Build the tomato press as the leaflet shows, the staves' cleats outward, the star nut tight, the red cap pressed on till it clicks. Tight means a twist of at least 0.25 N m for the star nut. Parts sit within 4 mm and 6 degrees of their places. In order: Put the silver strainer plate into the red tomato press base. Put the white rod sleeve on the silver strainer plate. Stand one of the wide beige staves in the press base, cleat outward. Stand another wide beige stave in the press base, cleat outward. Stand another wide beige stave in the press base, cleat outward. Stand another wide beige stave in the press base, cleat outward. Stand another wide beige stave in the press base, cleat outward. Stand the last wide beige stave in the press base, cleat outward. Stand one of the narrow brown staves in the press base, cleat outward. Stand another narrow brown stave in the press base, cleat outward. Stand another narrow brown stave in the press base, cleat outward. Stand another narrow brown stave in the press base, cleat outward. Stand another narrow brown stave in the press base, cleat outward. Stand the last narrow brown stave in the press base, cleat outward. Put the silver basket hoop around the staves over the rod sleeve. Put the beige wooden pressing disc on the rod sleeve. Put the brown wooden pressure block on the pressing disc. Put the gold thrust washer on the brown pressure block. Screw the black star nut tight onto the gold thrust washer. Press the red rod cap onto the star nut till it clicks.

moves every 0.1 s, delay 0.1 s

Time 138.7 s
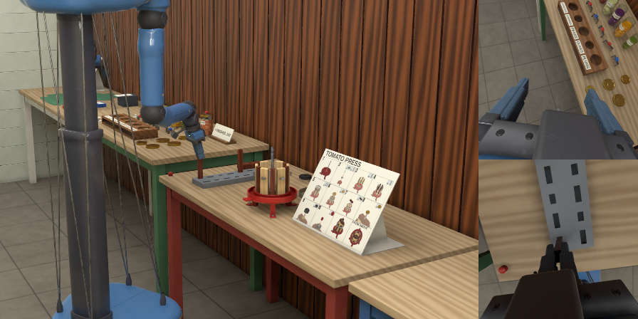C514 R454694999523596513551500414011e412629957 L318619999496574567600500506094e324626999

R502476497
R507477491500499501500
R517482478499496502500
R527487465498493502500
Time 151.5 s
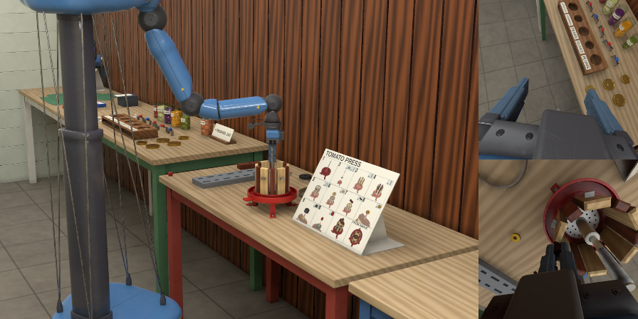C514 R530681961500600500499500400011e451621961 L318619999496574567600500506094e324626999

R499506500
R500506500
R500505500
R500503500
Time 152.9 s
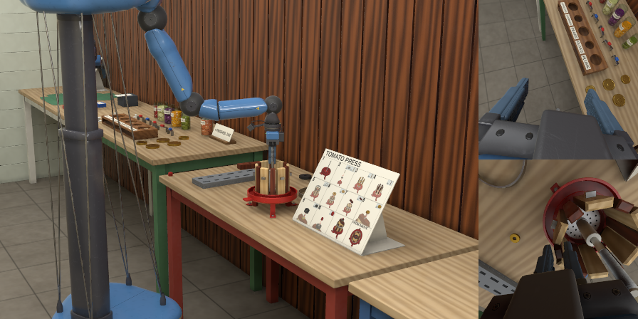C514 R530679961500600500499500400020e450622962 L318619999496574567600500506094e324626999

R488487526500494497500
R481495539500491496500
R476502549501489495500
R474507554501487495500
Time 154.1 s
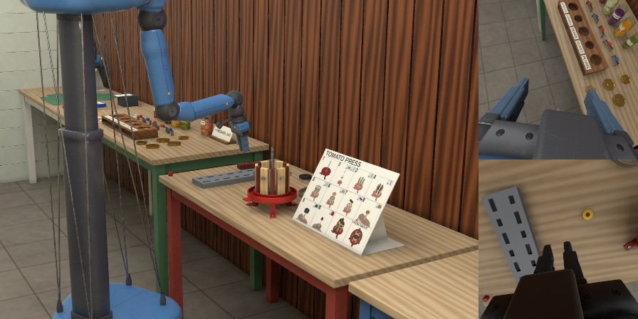C514 R500684999521597511549499413020e424628970 L318619999496574567600500506094e324626999

R473512556505486495500
R473512557504486495500
R473512558505486496500
R472512558505486496500
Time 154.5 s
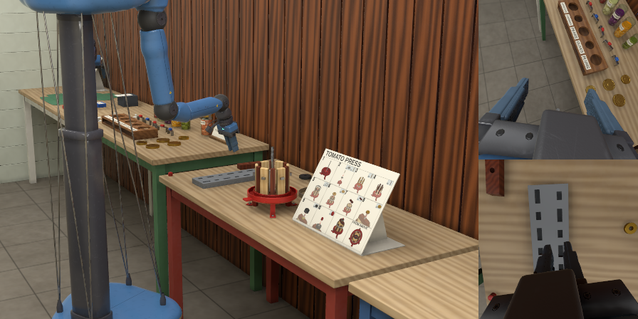C514 R488689999525594521567499426020e424628975 L318619999496574567600500506094e324626999

R472512558505486496500
R472513557506486496500
R472512556506486497500
R473511554505487497500
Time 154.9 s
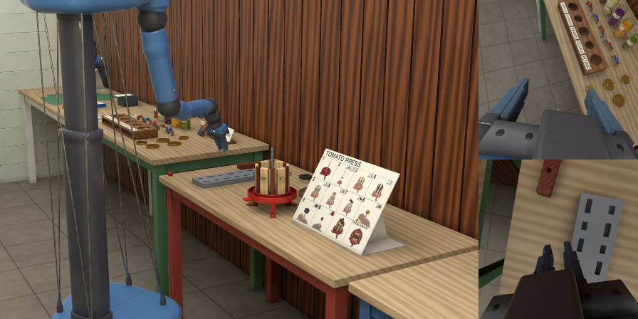C514 R476695999525591534581500441020e426625986 L318619999496574567600500506094e324626999

R477509548505489497500
R481508539505490498500
R486506529504492499500
R491504519502495499500
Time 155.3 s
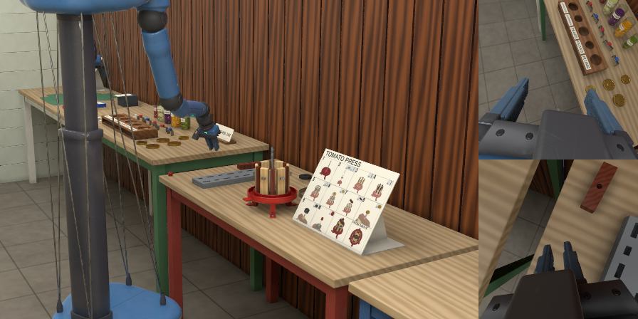C514 R466699999522587543589500455020e427621998 L318619999496574567600500506094e324626999

R495502511
R498501504501499500500
R500500501
hold
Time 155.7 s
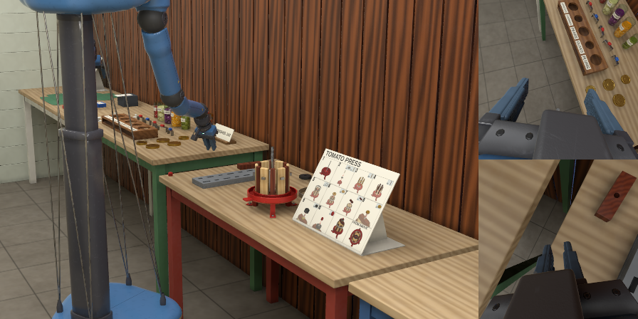C514 R464699999521586546591500458020e427619999 L318619999496574567600500506094e324626999

hold
hold
hold
R501500500
hold
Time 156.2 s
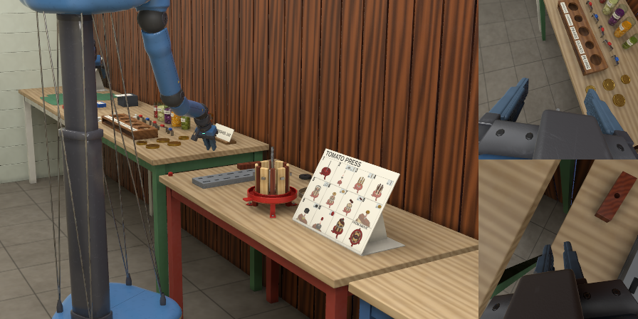C514 R464699999521586546591500458020e428619999 L318619999496574567600500506094e324626999

hold
R500501500
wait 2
B499494496
B498484489
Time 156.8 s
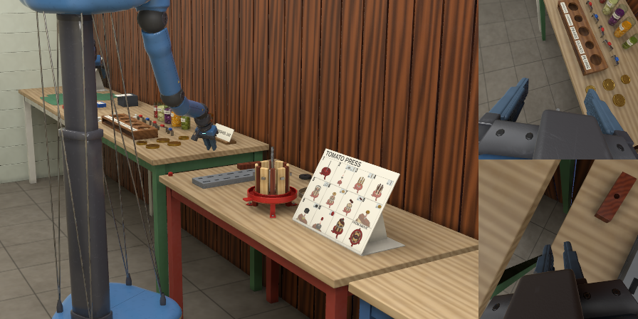C514 R465699999521586546591500458020e428619999 L319619999496575567600500505094e325626999

B496472482
B494463477
B492455472
B491450468
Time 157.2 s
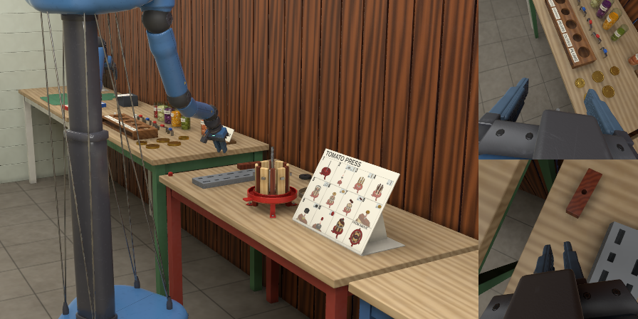C514 R484699999524586544588500452020e441619984 L341619999501575567600500499094e340626999

B491448466
B491449467
B491453469
B492458472
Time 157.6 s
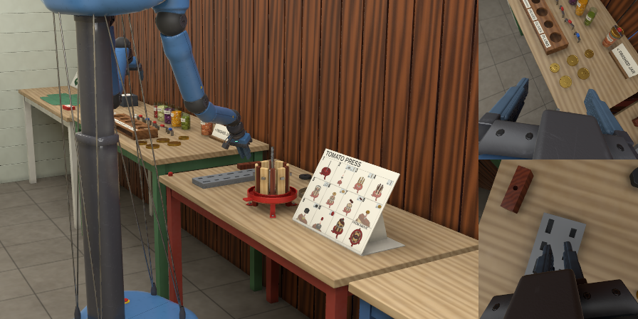C514 R511699999528586542582500443020e457619959 L375618999507574566599500489094e363626999

B494466477
B496475483
B498486490
B501493496
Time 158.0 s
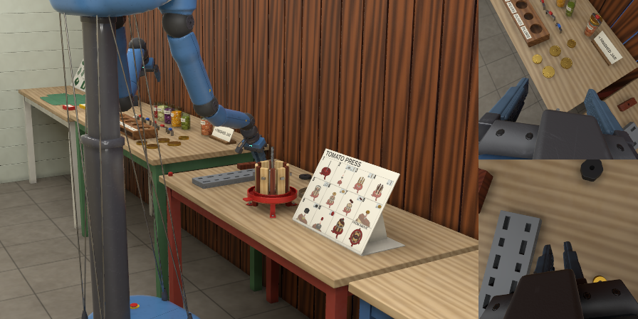C514 R523699999530586540579501439020e465619945 L392618999511574566599501483094e374626999

B505491495
B511481488
B516469481
B521458475
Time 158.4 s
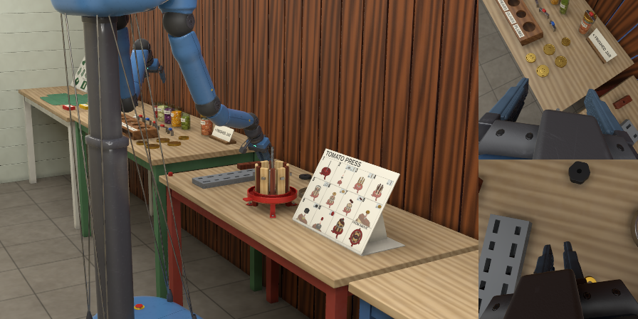C514 R532699999533586538577499436020e473619940 L402620999514575565598499480094e384626999

B525450470
B527445467
B528444467
B527446468
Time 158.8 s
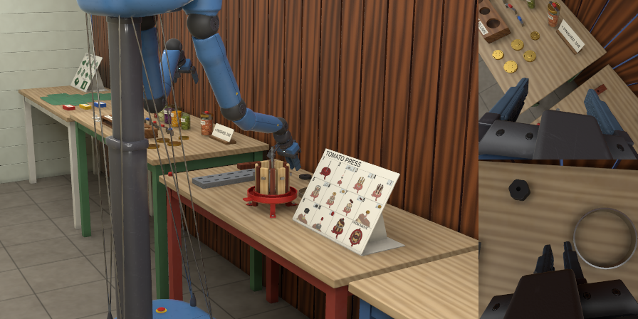C514 R567700999535586536570500429020e497619922 L447618999519574564595501470094e416626999

B525450470
B522457473
B518465478
B513475484
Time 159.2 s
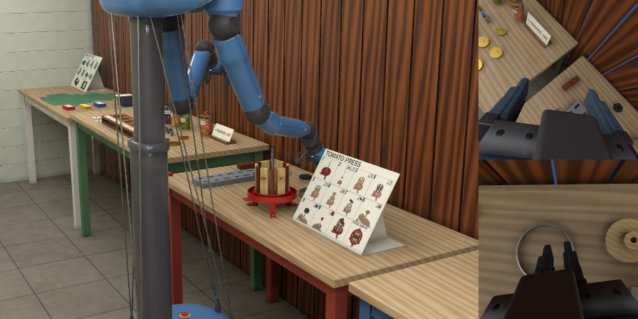C514 R592700977538586533564500424020e516619905 L480618999525574562593500463094e441626990

B507486491
hold
hold
hold
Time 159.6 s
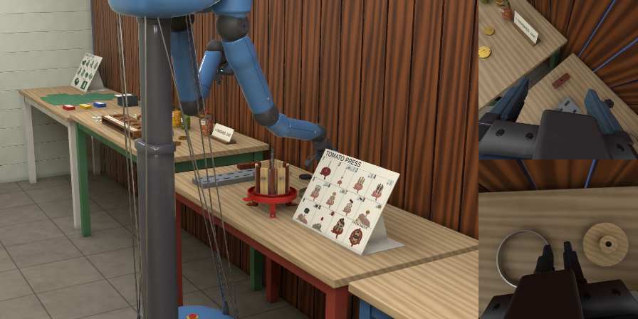C514 R596700973539586532563500422020e519619902 L486618999526574562592500461094e446626988

hold
hold
hold
hold
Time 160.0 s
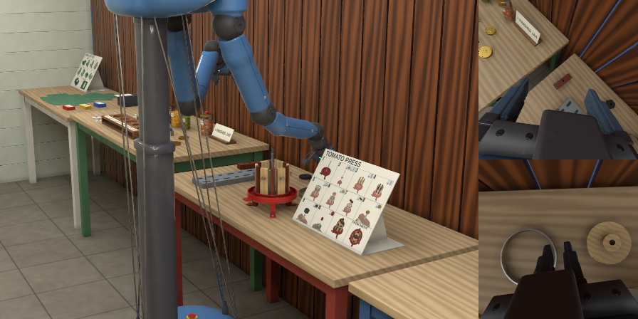C514 R595699973539586532563500422020e519619902 L485619999526574562592500461094e446626988

hold
hold
hold
R499502500 L499503500
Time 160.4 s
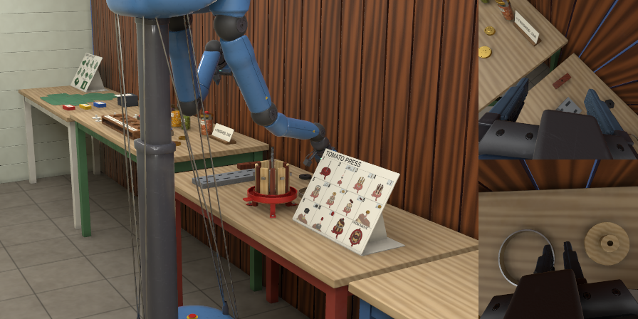C514 R595699973539586532563500422020e519619902 L485619999526574562592500461094e446626988

R501509499e500508500 L501508499e500508500
R501517499e500517500 L502516499e500517501
R501523499e500521500 L501522499e500521500
R500523501e501520501 L500523500e499521499
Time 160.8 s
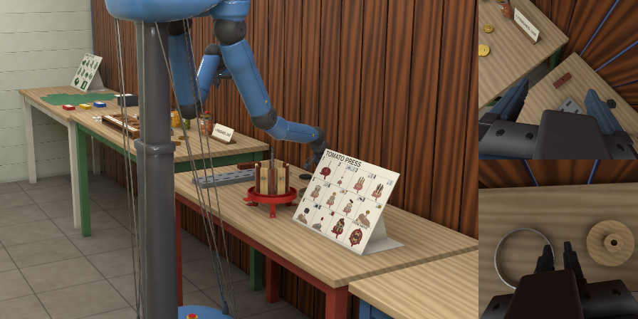C514 R596706973539586532563500422020e520625902 L485625999526574562592500461094e446632987

R499520501e500520500 L499521501e500520500
R499513500e498518499 L499514501e501516503
Re499510499
hold
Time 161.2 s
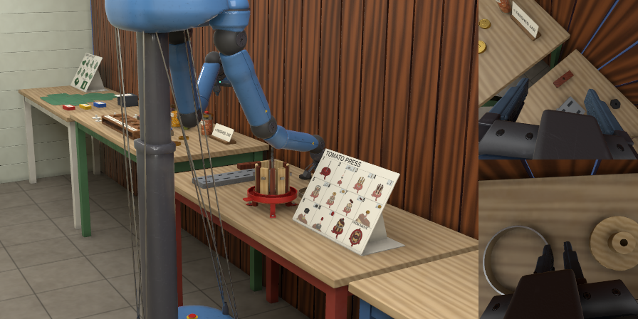C514 R595712973539586532563500422020e519632902 L485631999526574561592500461094e446639988

L500500499
R500501500
hold
R500501501500500500480 L502503498500500500460
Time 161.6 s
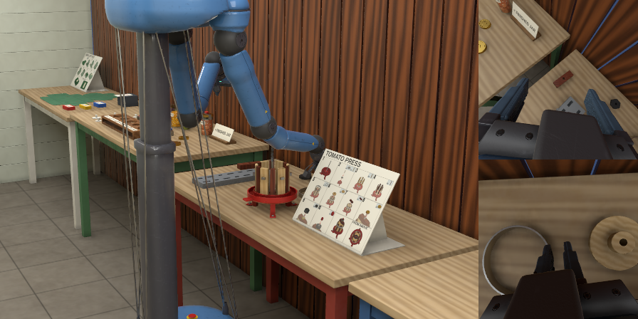C514 R595712973539586532563500422020e519632902 L485631999526574562592500461094e446639988

R500501500 L508509492499501500460
L516517485499503501460
L527527477499504501500
L535534470498505501460
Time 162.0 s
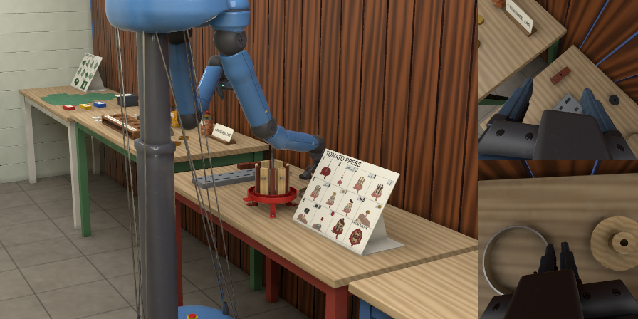C514 R595712973539586532563500422000e519632902 L492638999527576560591500458066e445640982

L538537466497507501460
L540538465497508501460
L540539466498507501460
L540539466498507501470
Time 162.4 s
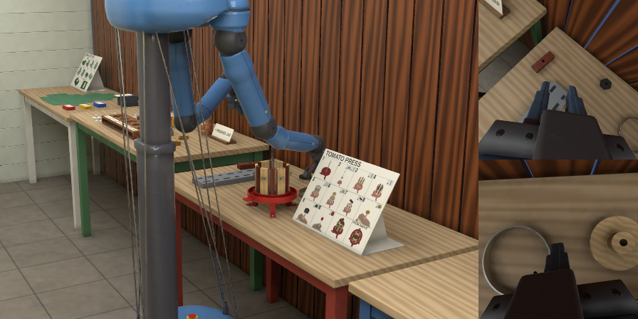C514 R595712973539586532563500422000e519632902 L509655999531578554586501449015e442641973

L541539466497508501500
L541539465497508501500
L541539465497507501500
L540539466497507501500
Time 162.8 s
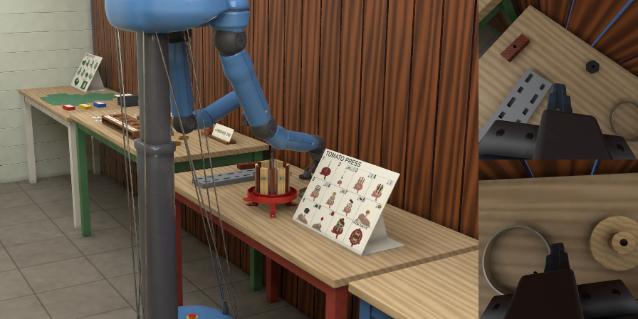C514 R595712973539586532563500422000e519632902 L527672999535581547580501440000e442641971

L540539466497507501500
L540540466497507501500
L541539466498507501500
L540539466498507502500
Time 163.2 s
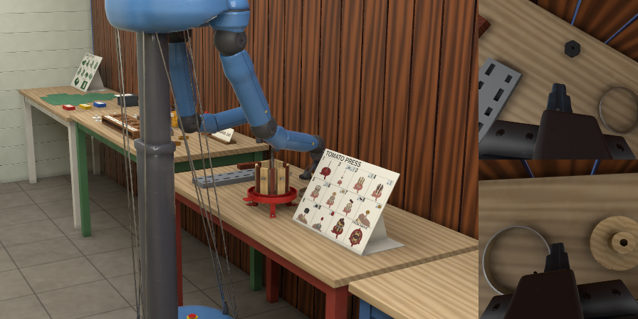C514 R595712973539586532563500422000e519632902 L545689999537583541573500432000e449641972

L540538466497507502500
L539535469497507502500
L534531473497507501500
L526527478498505501500
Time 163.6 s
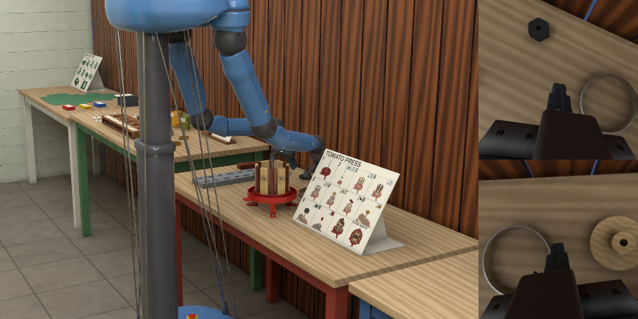C514 R595712973539586532563500422000e519632902 L561705999539586534566500425000e463638974

L517521486499503501500
L510514493499502500500
L504507497
hold
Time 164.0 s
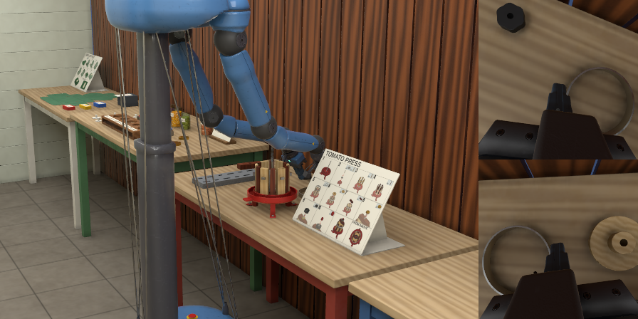C514 R595712973539586532563500422000e519632902 L566712999539586532563500423000e469636974

hold
hold
R500511500 L500510500
R499521501 L500520500
R499524502 L501523499
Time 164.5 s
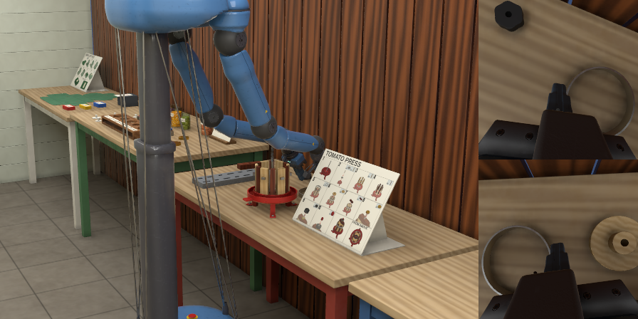C514 R595715973539586532563500422000e521630904 L566715999539586532563500423000e471635975

R499522503 L501522498
R497515503 L502515497
R495507504 L504507495
R494503505 L505503494
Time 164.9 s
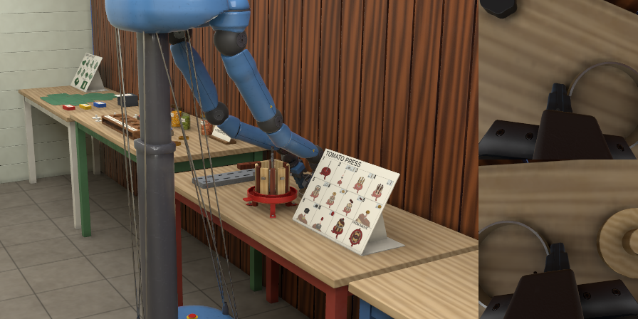C514 R595723974539586532563500422000e525626909 L567723999539586532563500423000e476633975

R495501505 L504501494
R497501504 L503501495
R497501504
hold
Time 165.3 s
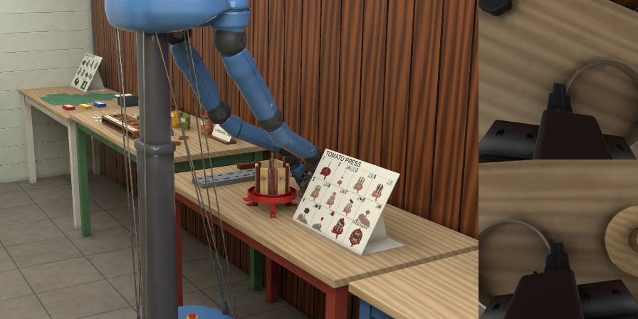C514 R594723975540586531563499422000e526625910 L567723999538586532564501423000e477632975

hold
R497491504 L504491496
R496480503 L503480495
R493469500501499501500 L500468492499500499500
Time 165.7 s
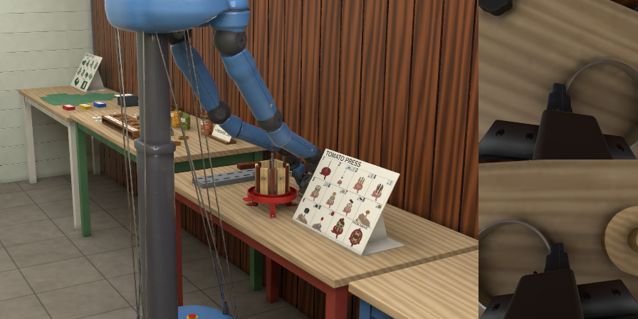C514 R594721975540587530563499422000e522629907 L567721999538587532564501423000e474634974

R490462496501498501500 L497461489
R486457492501498501500 L493456485498499499500
R483453489501498502500 L489451481
R480451486 L486450477499499500500
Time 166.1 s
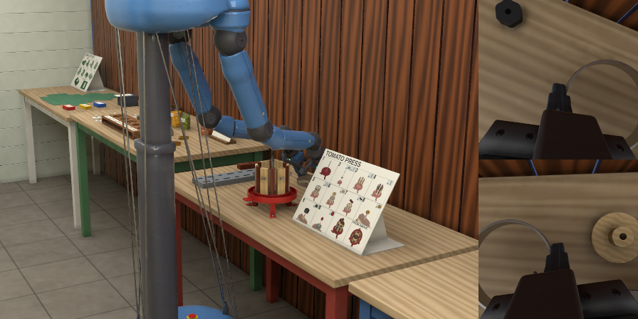C514 R590704971539587530564498423000e512636896 L563704999537587532565501424000e463638971

R478451484501498501500 L485450476
R476452483 L484451476
R474452482 L482451475
R472453482 L480452475
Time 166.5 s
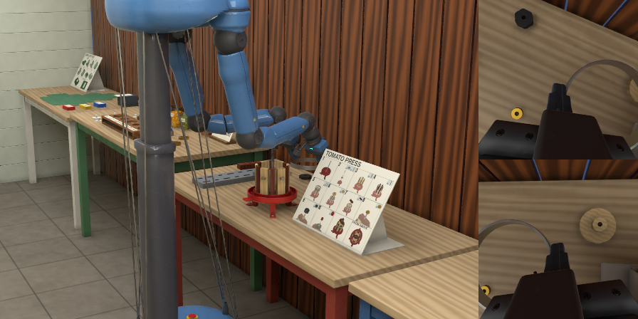C514 R582682963539587531564498423000e503640887 L555682995536587533565502424000e454640968

R471455481501500501500 L479453474498501498500
R469457479 L477456472
R467460477 L475459471499501499500
R465466476502499501500 L474465469499501499500
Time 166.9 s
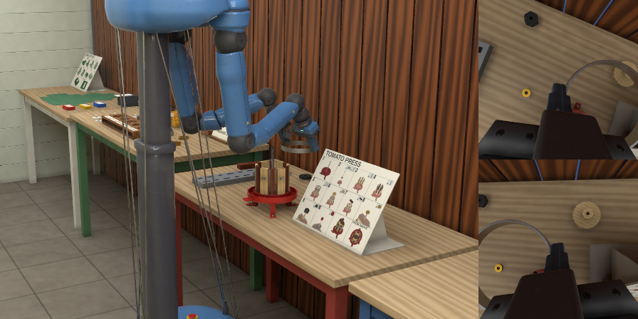C514 R571663953539587530564498423000e496641880 L544663985537587533565501424000e447641967

R464474475 L473473468
R462483473 L470483466499501498500
R458494470501500501500 L466494464
R459504472 L467504465
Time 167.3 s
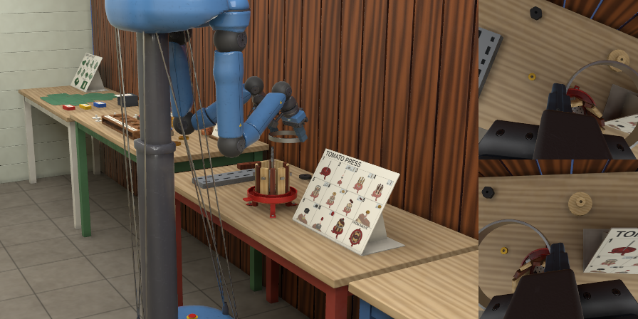C514 R556653940540586530563498422000e485641867 L530653972538587533564502423000e438642967

R465513477 L473512470498501499500
R476521486502499502500 L484520479
R488527496 L496527489
R495530502 L502530495
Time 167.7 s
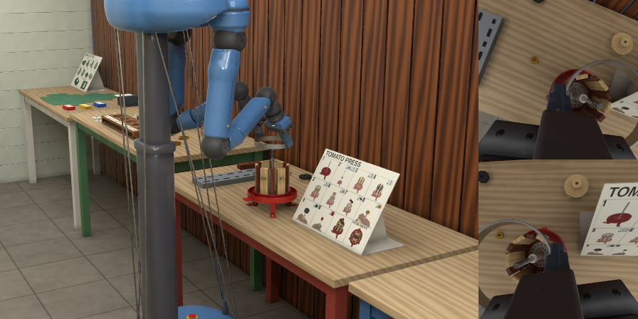C514 R545660930540586530562498422000e474638854 L518660963537587533564502423000e428641971

R497531504 L504530497
R496527504 L504527497499501498500
R495520503 L503520496
R495512502 L502511495
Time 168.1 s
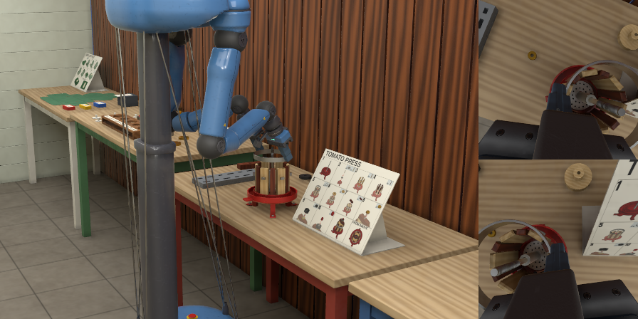C514 R545673931540586530562498422000e472637851 L519672963537587533564502423000e424641973

R496505503
L504500496
hold
hold
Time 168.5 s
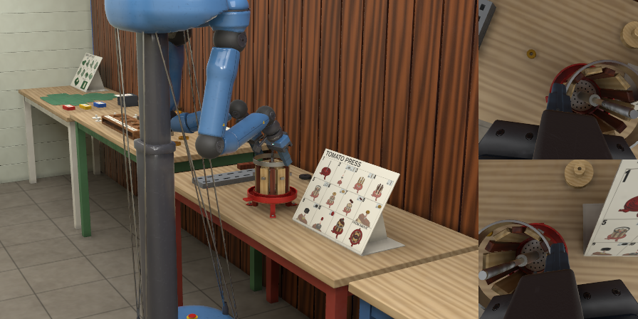C514 R545675930540586530562498422000e472637851 L518674963538587533563502423000e424640973

hold
hold
R496500503 L504500496
R497503503 L505502496
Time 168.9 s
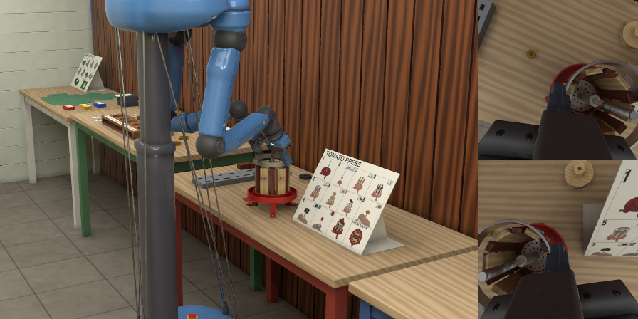C514 R545675931540586530562498422000e472637851 L518675963538587533564502423000e424640973

R498505503 L505503496
R497505503 L505504496
R497505503 L504504496
R496505503 L503504496
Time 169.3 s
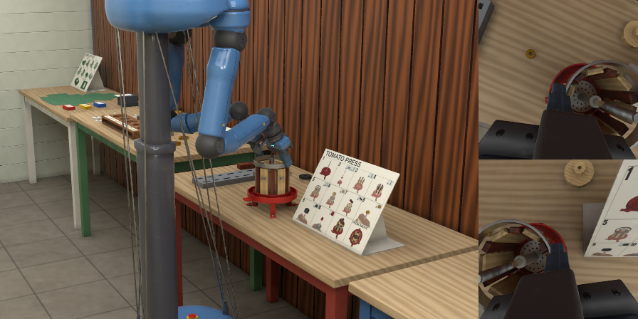C514 R545677930540586530562498422000e472637851 L519677963538587533564502423000e424640973

R496504503 L503504496
R497504503 L504504496
R497505503 L504504496
R497505503 L504504496
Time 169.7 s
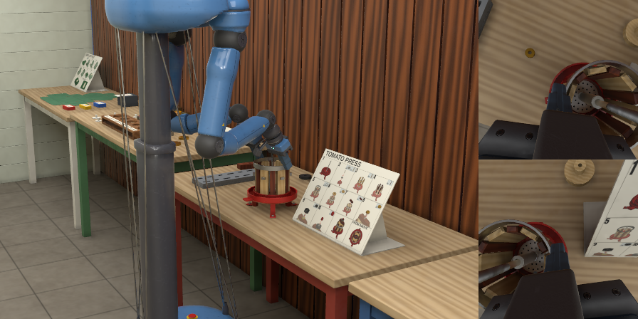C514 R545679930540586530562498422000e472637851 L519679963538587533563502423000e423640973

R497505503 L504504496
R496505503 L504504496
R496505503 L503504496
R497505504 L503504496
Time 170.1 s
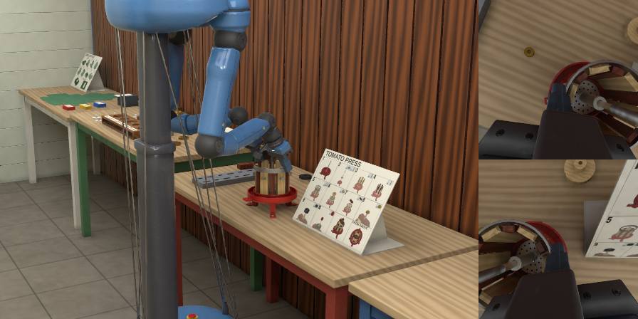C514 R545682930540586530562498422000e471637850 L519681963538587533564502423000e423640973

R497505504 L504504496
R497505503 L504504496
R496505503 L504504496
R496505503 L504504496
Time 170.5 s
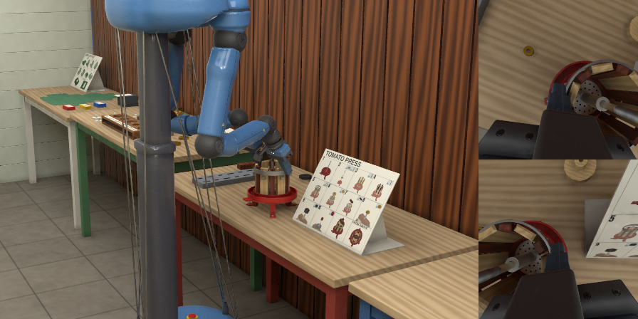C514 R545684930540586530562498422000e471637850 L519684963538587533563502423000e423640973

R496505503 L504504496
R497504503 L504504496
R497503504 L504503496
hold
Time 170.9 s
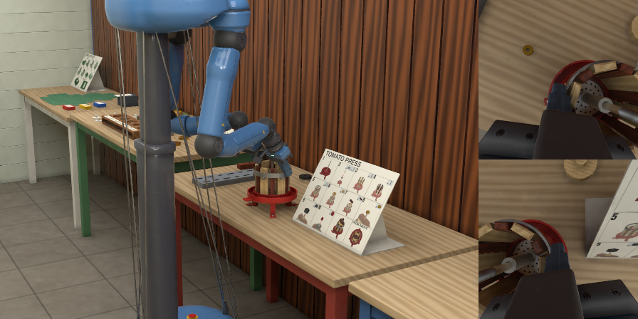C514 R545686930540586530562498422000e471637850 L519685963538586533563502423000e423640973

R500501500500500500500 L501501500500500500500
hold
L501501500
hold
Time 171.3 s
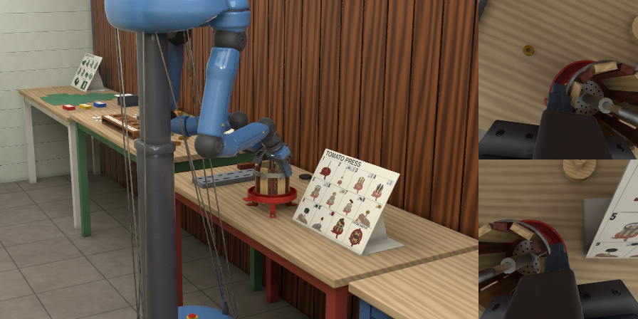C514 R545686930541586530562498422000e471637850 L519685963538586533564502423000e423640973

hold
hold
R503499497 L497499503
R505496494 L495495506
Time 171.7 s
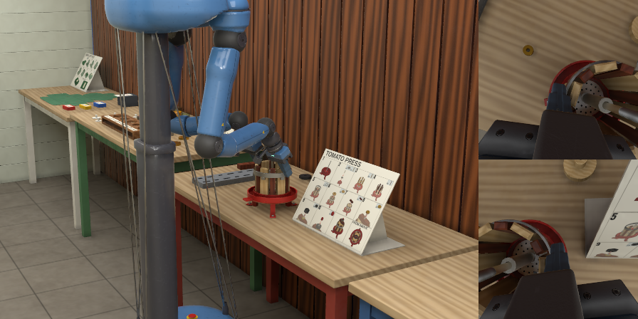C514 R545686930540586530562498422000e471637850 L519685963538586533563502423000e422640974

R505487494 L494486507
R503478495 L496477505500500500540
R503475496 L497475504500500500540
R505476494500501500500 L499478508500500500540
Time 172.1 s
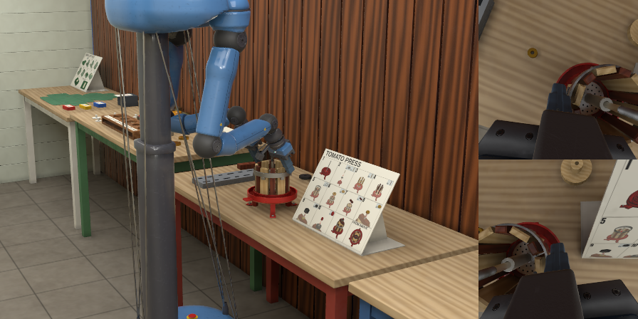C514 R547679928540586530562498422000e470637852 L517678966538586533563501423000e420640974

R512478487501504500500 L505489521501500499540
R522480477501507499500 L511501535502500498540
R531479467501511498500 L517511547502501498532
R537477460502514497500 L521518554502501497500
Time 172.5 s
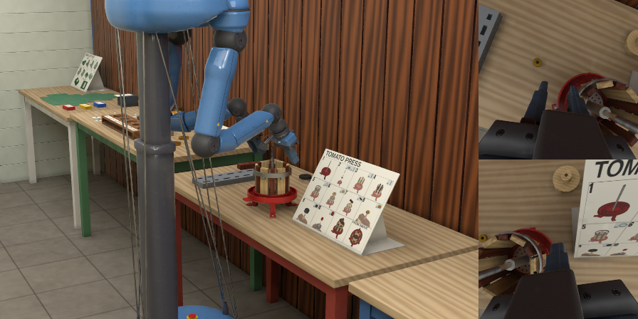C514 R554669920543586528556499417000e467637857 L520675977540585534563501422049e420640970

R540476457502515497500 L523522557502501496500
R541476455501515497500 L524524558503501496500
R542475455501516496500 L525524558503501497500
R541475456501516496500 L525524557503501497500
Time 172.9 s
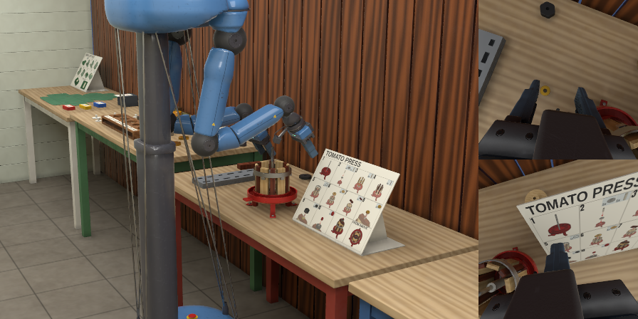C514 R571658900552583520537500407000e471640868 L530684999544582535562501421060e428641965

R541475455501515496500 L525524557503501496500
R541475455501515496500 L524524558503501496500
R540475455500516496500 L524524558502501497500
R540475455500516497500 L525524557502501497500
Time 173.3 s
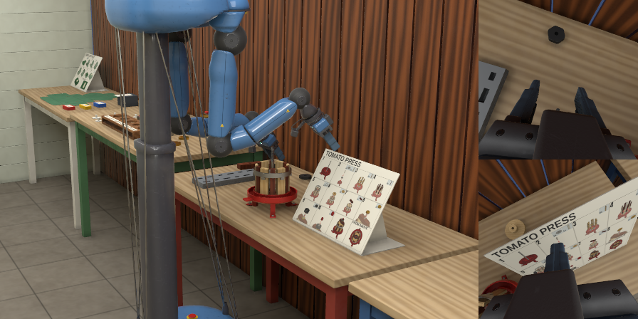C514 R589646880560579509514500401000e487642873 L541694999549579537560500420060e444641971

R539476457500514497500 L524523556503501496500
R536478460500513496500 L523522553
R530481465499512497500 L520519546502500497500
R523485472499510498500 L516515537502501497500
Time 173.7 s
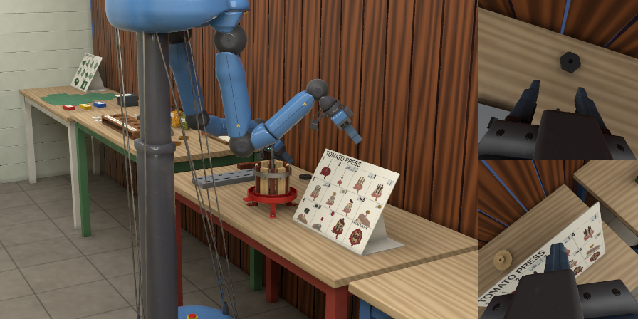C514 R605636862565576496494501400000e506640871 L552704999553575539559500420060e460637984

R516490481500506498500 L510511525
R509493488500504498500 L506506516
R504497494 L503503507
R501499498
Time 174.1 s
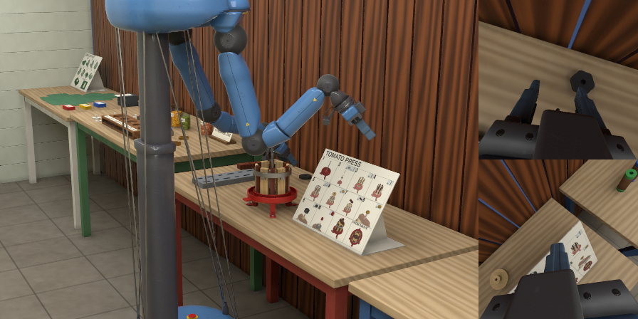C514 R611632854566575490485501401000e512639870 L557708999555574539559500419060e467633992

hold
L500501500
hold
hold
